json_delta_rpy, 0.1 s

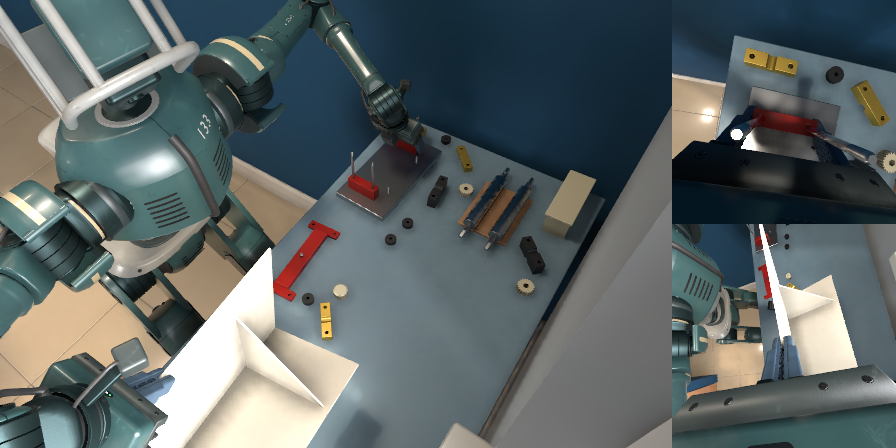R 384 -275 394, -18 56 -81, 98 5 -18, 3. L 240 523 37, 2 43 -90, 100 -4 0, 75. Base. Camera 699 -301 950, -40 45 -80, 81 59 -7

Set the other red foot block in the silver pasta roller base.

{"right": {"grip": 0.04}, "left": {"position": {"x": 0.2, "y": 0.0, "z": -0.7}, "grip": 0.59}}
